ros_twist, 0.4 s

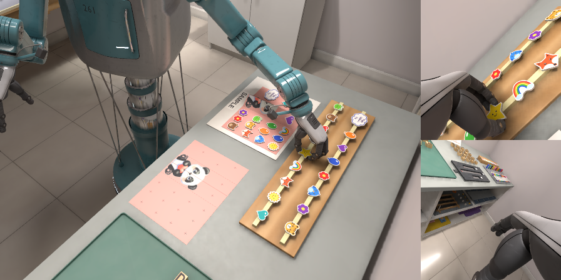R 457 -121 171, 0 0 -100, 100 0 0, 96, tips 15 -12 123, 21 106 124, 4 106 125. L 212 677 32, 0 0 -100, -36 -93 0, 27, tips 15 -22 124, 21 -63 125, 4 -65 125. Base. Camera 915 604 781, -65 -22 -73, -32 95 0

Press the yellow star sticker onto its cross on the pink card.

right_twist: {linear: {x: 0.000, y: 0.000, z: 0.000}, angular: {x: 0.00, y: 0.00, z: 0.00}}
right_gripper: {position: 0.096}
right_thumb: {thumb_x: 0.000, thumb_y: 0.000, thumb_z: 0.000}
right_index: {index_x: 0.000, index_y: 0.000, index_z: 0.000}
right_middle: {middle_x: 0.000, middle_y: 0.000, middle_z: 0.000}
left_twist: {linear: {x: 0.000, y: 0.001, z: 0.007}, angular: {x: 0.00, y: 0.00, z: 0.00}}
left_gripper: {position: 0.012}
left_thumb: {thumb_x: 0.000, thumb_y: 0.000, thumb_z: 0.003}
left_index: {index_x: 0.000, index_y: 0.000, index_z: 0.000}
left_middle: {middle_x: 0.000, middle_y: 0.000, middle_z: 0.000}
cmd_vel: {linear: {x: 0.000, y: 0.000}, angular: {z: 0.000}}
